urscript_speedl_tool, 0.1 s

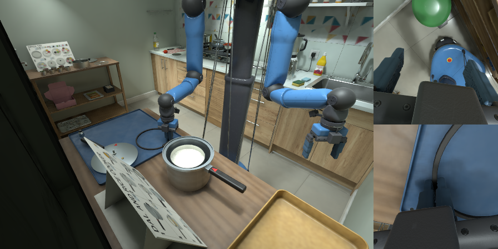R -104 601 801, 0 100 0, -95 0 31, 7. L 498 490 545, 2 100 -7, -100 2 7, 94. Base. Camera 620, -1 54 84, 100 2 0

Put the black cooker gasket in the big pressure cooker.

speedl(in_tool([0.000, 0.000, 0.000, 0.00, 0.00, 0.00]), a=5) # right
rq_move(254) # right
speedl(in_tool([0.000, 0.000, 0.000, 0.00, 0.00, 0.00]), a=5) # left
rq_move(0) # left
set_base([0.000, 0.000, 0.00])
